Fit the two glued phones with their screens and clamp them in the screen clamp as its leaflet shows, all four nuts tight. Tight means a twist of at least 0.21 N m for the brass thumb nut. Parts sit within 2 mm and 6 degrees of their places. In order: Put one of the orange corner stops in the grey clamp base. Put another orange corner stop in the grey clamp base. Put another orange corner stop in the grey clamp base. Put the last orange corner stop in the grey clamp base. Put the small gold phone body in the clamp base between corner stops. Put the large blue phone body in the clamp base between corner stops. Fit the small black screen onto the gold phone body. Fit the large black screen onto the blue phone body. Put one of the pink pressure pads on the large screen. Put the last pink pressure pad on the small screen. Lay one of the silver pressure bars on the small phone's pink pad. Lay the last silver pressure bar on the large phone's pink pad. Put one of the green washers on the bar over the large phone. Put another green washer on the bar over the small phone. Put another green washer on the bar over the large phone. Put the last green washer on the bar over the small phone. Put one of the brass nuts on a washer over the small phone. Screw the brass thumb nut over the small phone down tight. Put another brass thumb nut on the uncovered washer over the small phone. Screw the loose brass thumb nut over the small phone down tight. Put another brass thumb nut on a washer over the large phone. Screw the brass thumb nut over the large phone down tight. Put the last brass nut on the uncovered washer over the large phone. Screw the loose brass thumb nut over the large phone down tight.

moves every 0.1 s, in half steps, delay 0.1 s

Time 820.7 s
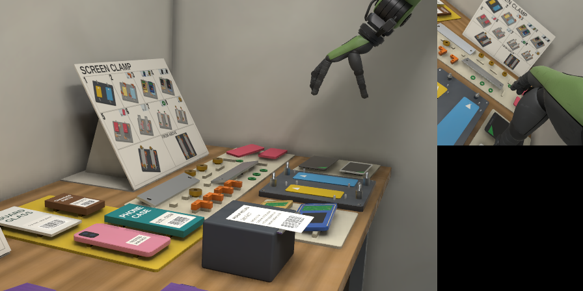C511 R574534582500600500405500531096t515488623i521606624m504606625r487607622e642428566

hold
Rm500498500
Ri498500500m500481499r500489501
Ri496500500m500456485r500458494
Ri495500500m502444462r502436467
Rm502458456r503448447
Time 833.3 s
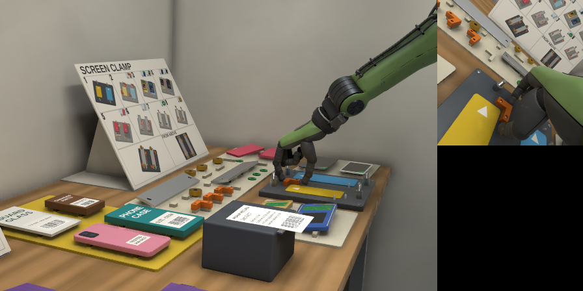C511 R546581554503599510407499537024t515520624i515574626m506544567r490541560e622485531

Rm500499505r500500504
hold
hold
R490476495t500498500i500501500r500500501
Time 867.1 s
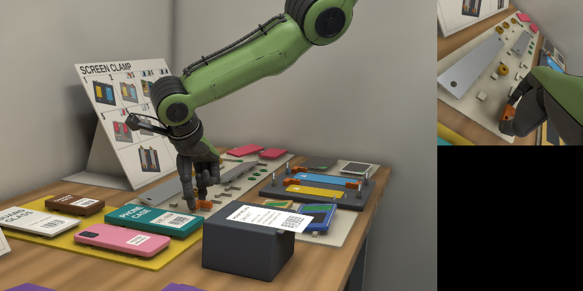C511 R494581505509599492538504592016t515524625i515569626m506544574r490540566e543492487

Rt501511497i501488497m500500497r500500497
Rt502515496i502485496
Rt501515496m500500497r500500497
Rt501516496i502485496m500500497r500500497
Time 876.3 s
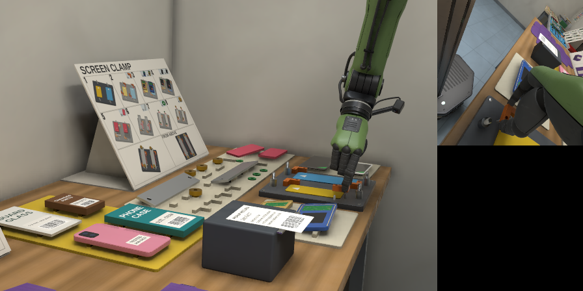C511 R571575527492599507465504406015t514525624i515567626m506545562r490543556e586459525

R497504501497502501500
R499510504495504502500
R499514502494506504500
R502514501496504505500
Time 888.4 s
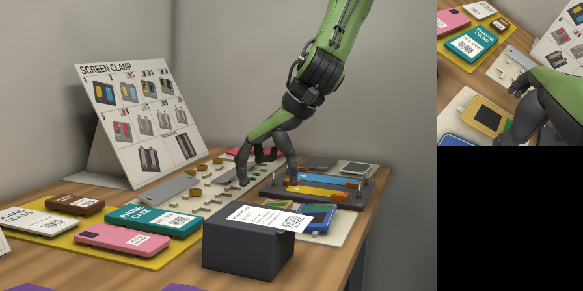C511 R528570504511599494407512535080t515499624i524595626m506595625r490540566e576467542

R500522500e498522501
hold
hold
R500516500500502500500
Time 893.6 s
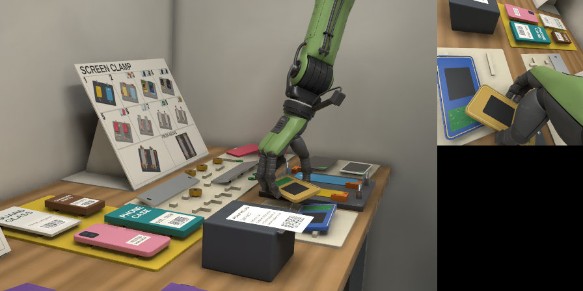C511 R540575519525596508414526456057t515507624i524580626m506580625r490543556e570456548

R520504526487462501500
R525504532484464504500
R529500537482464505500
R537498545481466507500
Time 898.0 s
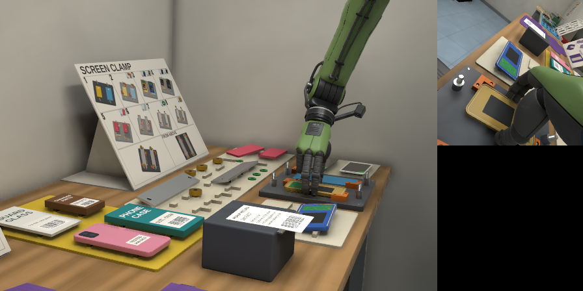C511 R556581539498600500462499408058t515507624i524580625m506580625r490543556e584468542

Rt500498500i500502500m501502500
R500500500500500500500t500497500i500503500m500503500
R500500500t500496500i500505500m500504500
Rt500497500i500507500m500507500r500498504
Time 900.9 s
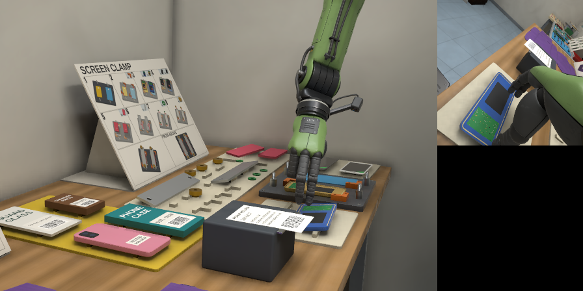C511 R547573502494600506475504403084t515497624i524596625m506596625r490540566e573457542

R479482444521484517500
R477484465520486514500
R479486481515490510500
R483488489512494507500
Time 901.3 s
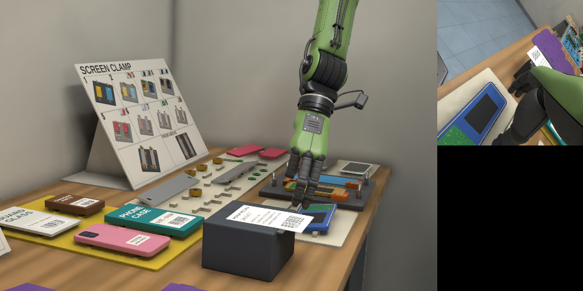C511 R542569492482597519484516403084t515497624i524596625m506596625r490540566e568456541

R491494494507496505500
R497498497
hold
hold
hold
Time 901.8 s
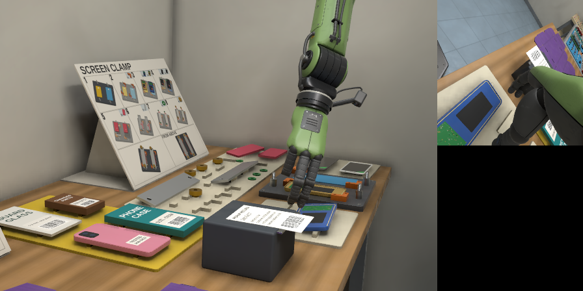C511 R540568491479595522486520403084t515497624i524596625m506596625r490540566e566455540

B500500496
B500500488
B500500477
B500500468
B500500459
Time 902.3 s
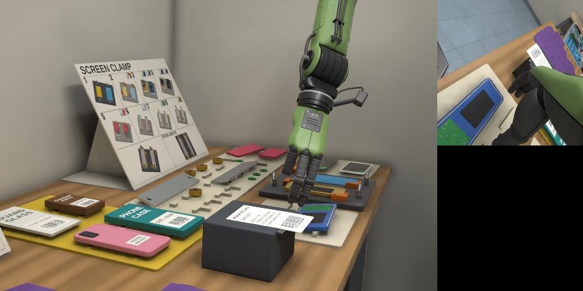C511 R541568494480595523483520403084t515497624i524596625m506596625r490540566e568455542

R501500503 B500500451
B500500443
B500500435
B500500429
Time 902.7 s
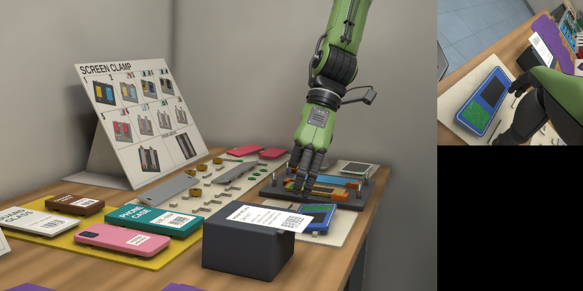C511 R547568507483595525470520407084t515497624i524596625m506596625r490540566e580455552

B500500424
B500500420
R502500500500502500500 B500500417
B500500414
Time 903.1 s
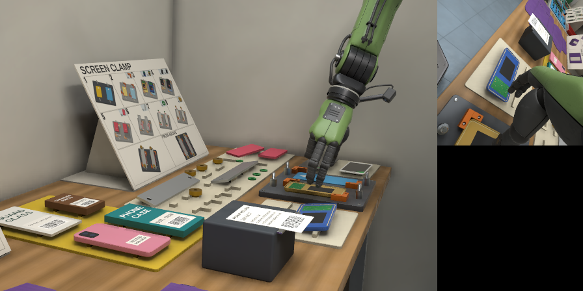C511 R559568527489595528451520415084t515497624i524596625m506596625r490540566e601455563

B500500412
B500500412
B500500413
B500500414
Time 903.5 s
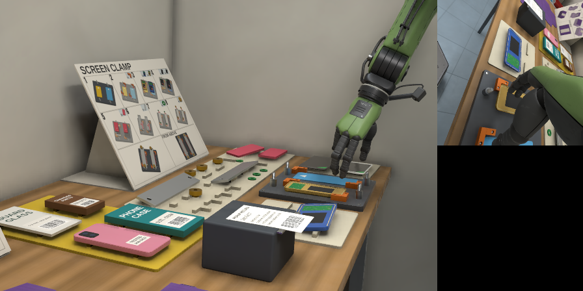C511 R579568545497595530432520430084t515497624i524596625m506596625r490540566e628455569

B500500417
B500500422
B500500427
B500500432
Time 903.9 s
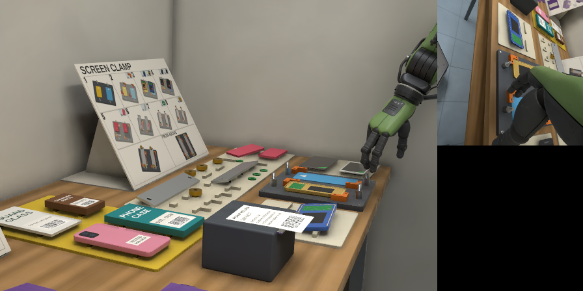C511 R601568557504595530417520448084t515497624i524596625m506596625r490540566e654455570

B500500439
B500500447
R497498500 B500500455
B500500463
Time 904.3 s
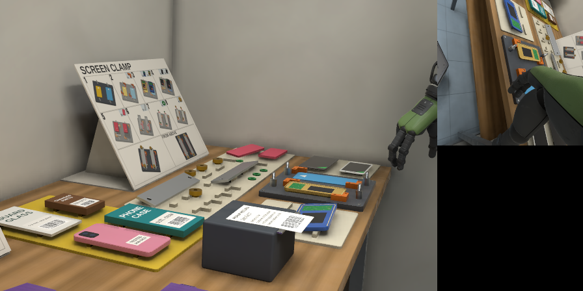C511 R619568563509595529409520463084t515497624i524596625m506596625r490540566e674455566

B500500473
B500500482
R499498499500498500500 B500500492
hold
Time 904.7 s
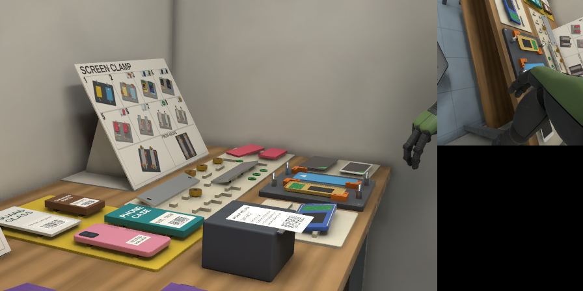C511 R627568565511595528406520471084t515497624i524596625m506596625r490540566e683455563

hold
hold
R484498477510494499500 B500500500
R465498453520486498500
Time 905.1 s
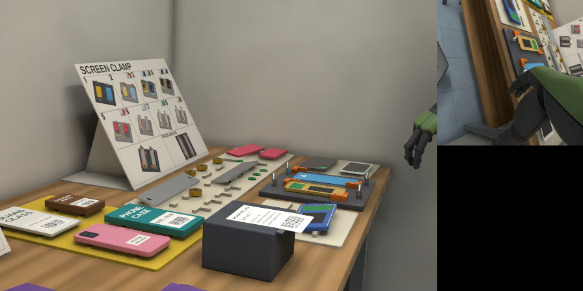C511 R628568565511595528406520471084t515497624i524596625m506596625r490540566e683455563

R449494436528480498500
R443492430528476495500
R436492428529474493500
R430494431526474490500
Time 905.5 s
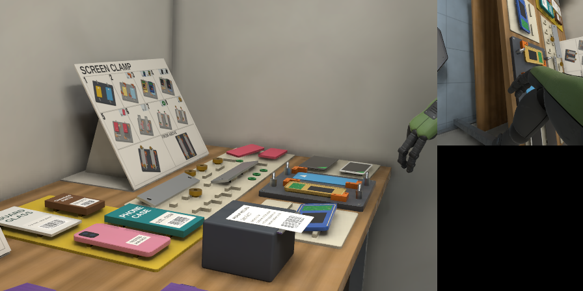C511 R619567554508589545411527463084t515497624i524596625m506596625r490540566e688467550

R427494434523472487500
R427494437519468485500
R429496441515468484500
R426498444511466482500
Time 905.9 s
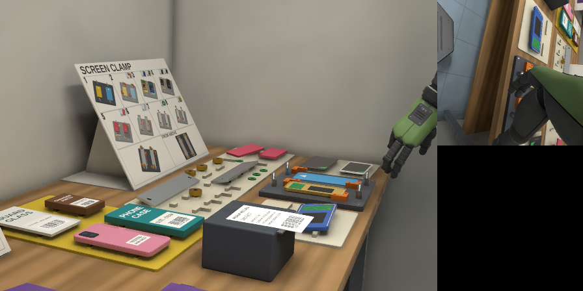C511 R604566542505580560422541452084t515497624i524596625m506596625r490540566e685486528

R427500448506466480500
R430502451504466477500
R434502455501466477500
R434502458498466480500
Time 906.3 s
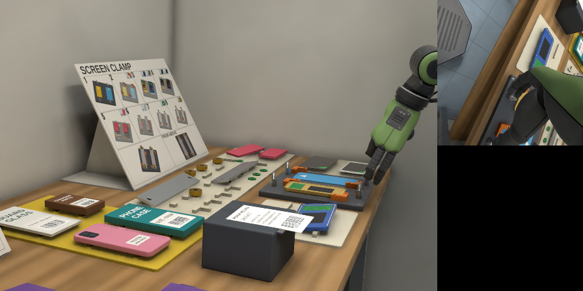C511 R589565531501576565442554439084t515497624i524596625m506596625r490540566e671499511

R439502461498466480500
R443502463496466481500
R448502464495466480500
R449502466494466481500
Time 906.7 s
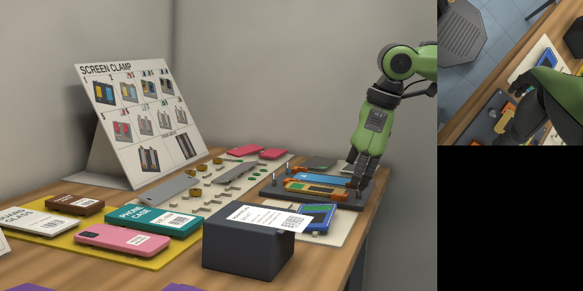C511 R576566523496577564467559427084t515497624i524596625m506596625r490540566e654506503

R452502466492466480500
R456502467492468480500
R460502469491466481500
R464500468491466484500
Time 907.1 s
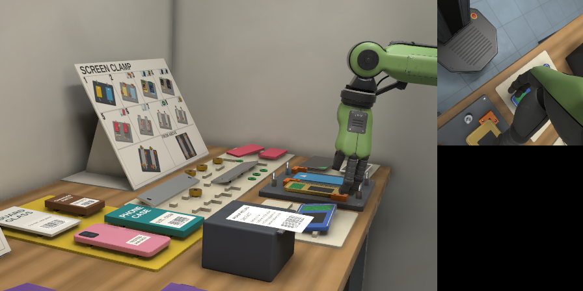C511 R566566517492581559494558419084t515497624i524596625m506596625r490540566e639509499

R467502468491466484500
R471502469489466483500
R474502469489466483500
R477502472489466483500
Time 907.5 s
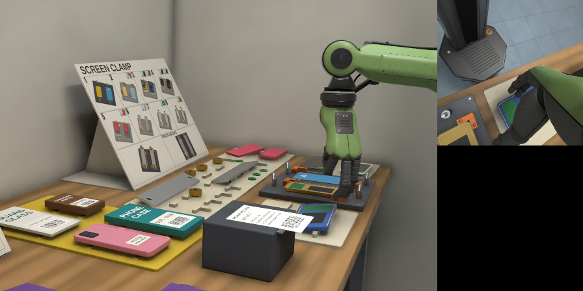C511 R559567510489585551521552417084t515497624i524596625m506596625r490540566e626509496

R480504472488466484500
R481506474489466485500
R482506475489466485500
R482506478488466484500
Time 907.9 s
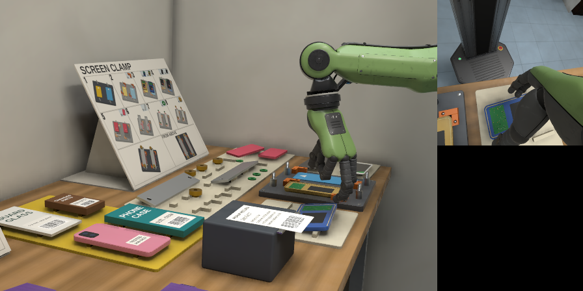C511 R555568504487590541546542422084t515497624i524596625m506596625r490540566e616508494

R485508478486466485500
R487508480486466485500
R488508481486466485500
R488508484485468487500
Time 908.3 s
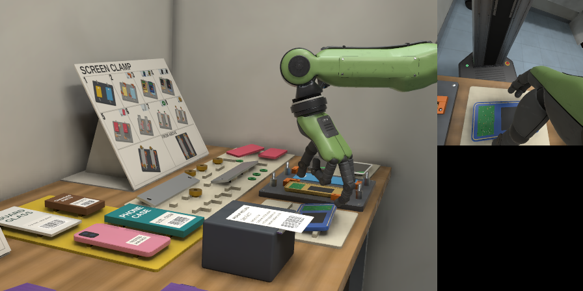C511 R552570500489595529568529432084t515497624i524596625m506596625r490540566e607506494

R491510484485468487500
R491510487485468487500
R491508487484466485500
R492508488483468488500
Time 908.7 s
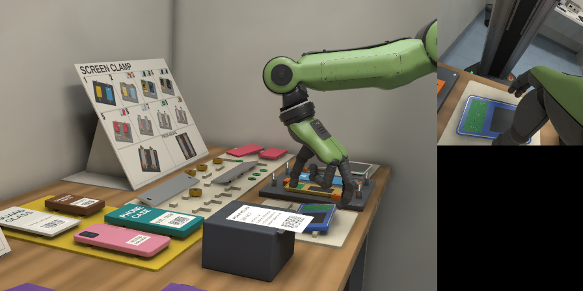C511 R550572496493598517584515448084t515497624i524596625m506596625r490540566e598503494

R493508490485470490500
R496508493486474491500
R496504496489478491500
R497502497490484493500
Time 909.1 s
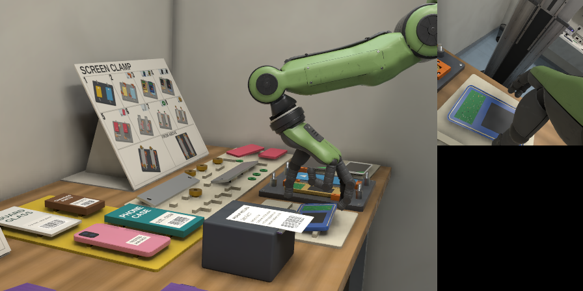C511 R549574494499600505594503466084t515497624i524596625m506596625r490540566e590499495

R497502497
R499502499499496499500
R501500499
R500498500500500500500
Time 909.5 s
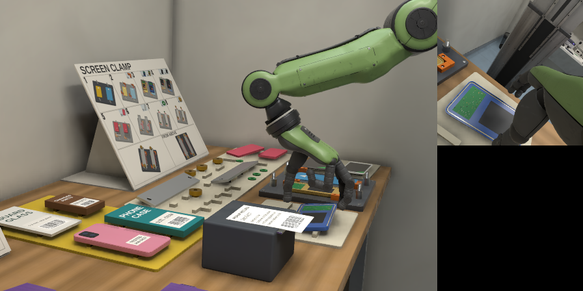C511 R548574493502600500596498473084t515497624i524596625m506596625r490540566e586496496

hold
R501502501
R505516512503502500500
R511530520507504499500
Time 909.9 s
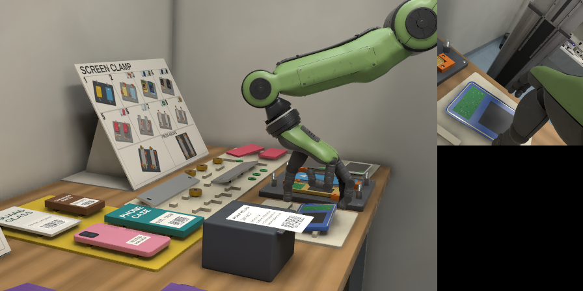C511 R548574493502600500596498474084t515497624i524596625m506596625r490540566e586496496

R508534517
R503530509503502500500
R501522501503500500500
R500514500
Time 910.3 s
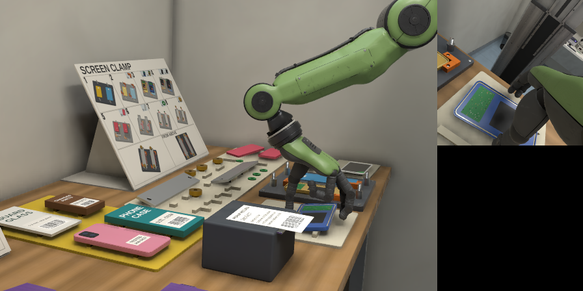C511 R550580496503600504596498472084t515497624i524596625m506596625r490540566e583495498

R500510500
R500506500
R506504497
R512502495
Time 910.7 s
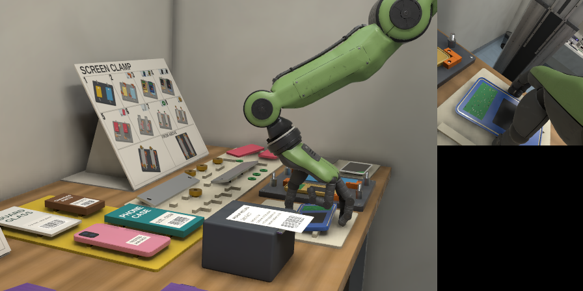C511 R550583496503600504596499472084t515497624i524596625m506596625r490540566e580492499

R519500494497500500500
R520500495
R520500495
R516500496500502500500
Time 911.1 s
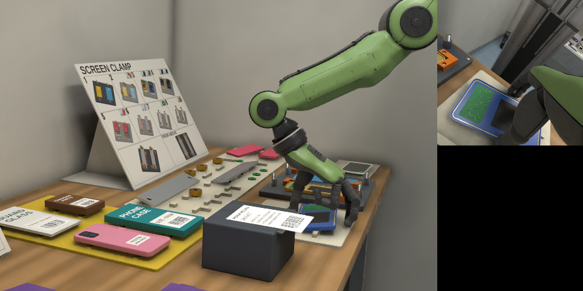C511 R553583495503600503596498471085t515496624i524596625m506596625r490540566e585496498

R510500496
R503500497500500500500t500503501
R493498501
R487494504t500504501
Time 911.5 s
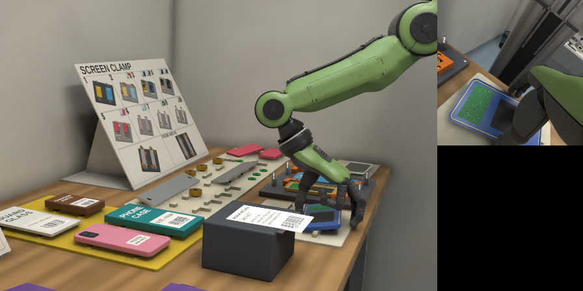C511 R555583495503600503596498471086t515495624i524596625m506596625r490540566e589498497

hold
R496498501t500501500
Rt500499500
hold
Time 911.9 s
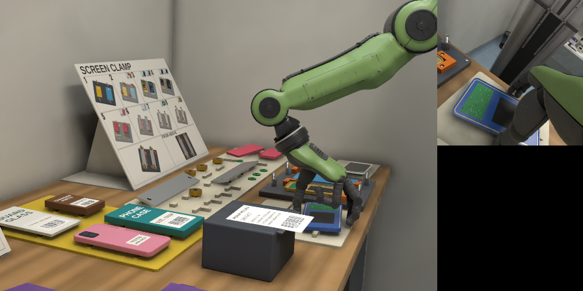C511 R553582495503600503596498471082t515499625i524596625m506596625r490540566e587497497

hold
hold
R498498504497496500500
R498498507493490501500
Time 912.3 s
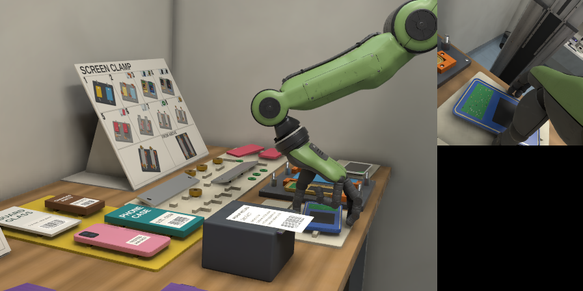C511 R553582495503600503596498471083t515497625i524596625m506596625r490540566e587497497

R498500507493490501500
R501502504496492501500
hold
hold
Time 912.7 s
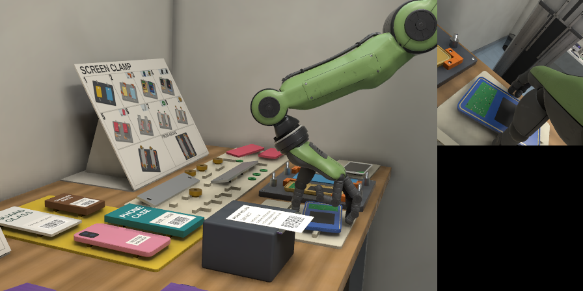C511 R553582496502600499597498477083t515497625i524596625m506596625r490540566e587497498

R501500499500500500500
Rt500503500i500495500m500495500
hold
Ri500495500m500495500
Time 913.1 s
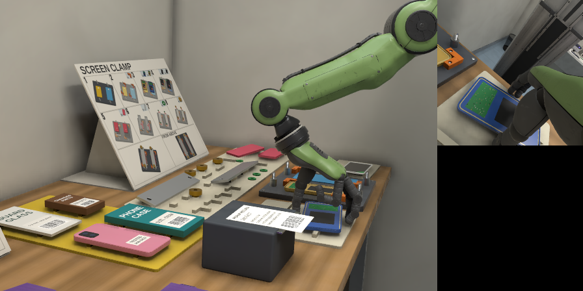C511 R553582496502600499597498477079t515499625i524593625m506594625r490540566e587497498

Rt500502499i500495500m500495500
Rt500502499i500495500m500495500
Rt500503500i500495500m500495500
Rt500505500i500501500m500495500
